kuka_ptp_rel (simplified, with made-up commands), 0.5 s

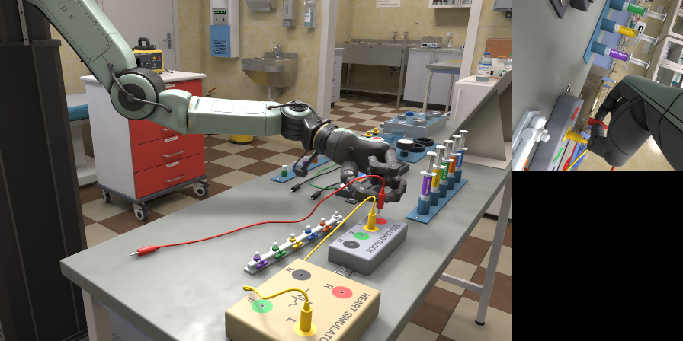R joints -42 28 59 -68 -44 -1, 737 341 77, 72 -60 -36, 64 77 0, 0, tips 22 42 128, 25 67 131, 8 54 76, -13 52 68. Torso joints 658. Base. Camera 1053 -318 375, -66 68 -33, 72 70 1

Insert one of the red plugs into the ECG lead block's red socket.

PTP_REL {A1 0.06, A2 0.17, A3 -0.68, A4 -0.44, A5 0.24, A6 0.61}
GRIP(0.1)
SET_thumb({thumb_x -0.9, thumb_y -5.8, thumb_z 2.9})
SET_index({index_x -1.0, index_y 4.0, index_z 2.9})
SET_ring({ring_x 0.0, ring_y -0.1, ring_z -1.0})
